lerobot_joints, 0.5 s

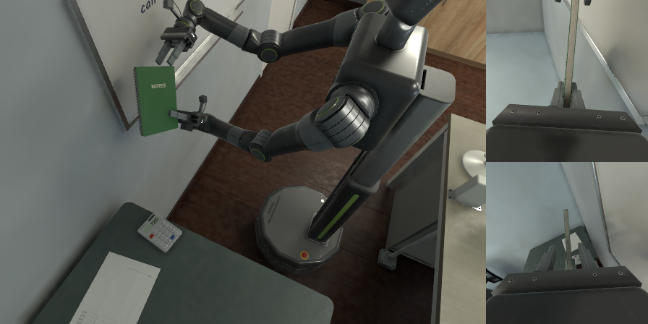R joints 66 -6 52 73 -80 141, 663 149 513, -2 96 -28, 93 -9 -36, 43. L joints 31 -8 45 -143 -90 80, 618 233 372, 34 62 71, 93 -9 -36, 13. Torso joints 856. Camera 153 753 1113, 18 -51 -84, -91 -41 6
{"right_j1.pos": 65.7, "right_j2.pos": -5.6, "right_j3.pos": 52.1, "right_j4.pos": 72.9, "right_j5.pos": -79.6, "right_j6.pos": 141.4, "right_grip.pos": 39, "left_j1.pos": 31.3, "left_j2.pos": -8.4, "left_j3.pos": 45.2, "left_j4.pos": -143.0, "left_j5.pos": -89.8, "left_j6.pos": 80.0, "left_grip.pos": 12, "t1.pos": 856.0}

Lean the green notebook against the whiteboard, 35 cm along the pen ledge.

{"right_j1.pos": 69.0, "right_j2.pos": -9.2, "right_j3.pos": 43.3, "right_j4.pos": 72.1, "right_j5.pos": -74.6, "right_j6.pos": 136.8, "right_grip.pos": 33, "left_j1.pos": 31.3, "left_j2.pos": -8.4, "left_j3.pos": 45.2, "left_j4.pos": -143.1, "left_j5.pos": -89.9, "left_j6.pos": 80.1, "left_grip.pos": 0, "t1.pos": 856.1}
